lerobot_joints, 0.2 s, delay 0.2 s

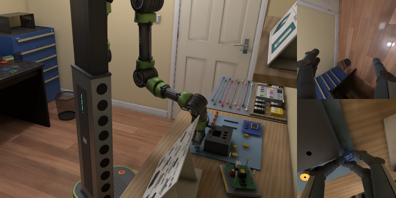R joints 86 -5 96 33 -96 79, 152 -565 887, -10 -7 -99, -95 -28 11, 0, tips 0 -10 142, 12 20 147, -12 -6 140. L joints 81 -1 88 0 -83 -46, 217 647 876, 54 41 -74, -62 -40 -67, 126, tips 0 75 145, 12 -74 147, -12 -74 147. Torso joints 781. Base. Camera -723 -1295 1620, 56 72 -41, 80 -60 3
{"right_j1.pos": 85.7, "right_j2.pos": -4.9, "right_j3.pos": 96.3, "right_j4.pos": 33.3, "right_j5.pos": -96.0, "right_j6.pos": 79.1, "right_grip.pos": 0, "right_thumb_x.pos": 0.0, "right_thumb_y.pos": -10.3, "right_thumb_z.pos": 141.8, "right_index_x.pos": 11.5, "right_index_y.pos": 19.9, "right_index_z.pos": 146.9, "right_middle_x.pos": -11.5, "right_middle_y.pos": -5.8, "right_middle_z.pos": 140.1, "left_j1.pos": 80.6, "left_j2.pos": -1.3, "left_j3.pos": 87.8, "left_j4.pos": 0.1, "left_j5.pos": -83.1, "left_j6.pos": -45.9, "left_grip.pos": 100, "left_thumb_x.pos": 0.0, "left_thumb_y.pos": 75.2, "left_thumb_z.pos": 145.4, "left_index_x.pos": 11.5, "left_index_y.pos": -74.1, "left_index_z.pos": 146.5, "left_middle_x.pos": -11.5, "left_middle_y.pos": -74.1, "left_middle_z.pos": 146.5, "t1.pos": 781.4, "forward.pos": 0.0, "left.pos": 0.0, "turn_left.pos": 0.0}

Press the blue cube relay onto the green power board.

{"right_j1.pos": 85.6, "right_j2.pos": -4.9, "right_j3.pos": 99.3, "right_j4.pos": 33.5, "right_j5.pos": -98.4, "right_j6.pos": 80.9, "right_grip.pos": 0, "right_thumb_x.pos": 0.0, "right_thumb_y.pos": 13.8, "right_thumb_z.pos": 128.7, "right_index_x.pos": 11.5, "right_index_y.pos": -15.0, "right_index_z.pos": 128.9, "right_middle_x.pos": -11.5, "right_middle_y.pos": -18.1, "right_middle_z.pos": 132.2, "left_j1.pos": 80.6, "left_j2.pos": -1.3, "left_j3.pos": 87.8, "left_j4.pos": 0.1, "left_j5.pos": -83.1, "left_j6.pos": -46.0, "left_grip.pos": 100, "left_thumb_x.pos": 0.0, "left_thumb_y.pos": 75.2, "left_thumb_z.pos": 145.4, "left_index_x.pos": 11.5, "left_index_y.pos": -74.1, "left_index_z.pos": 146.5, "left_middle_x.pos": -11.5, "left_middle_y.pos": -74.1, "left_middle_z.pos": 146.5, "t1.pos": 781.4, "forward.pos": 0.1, "left.pos": 0.1, "turn_left.pos": 0.0}
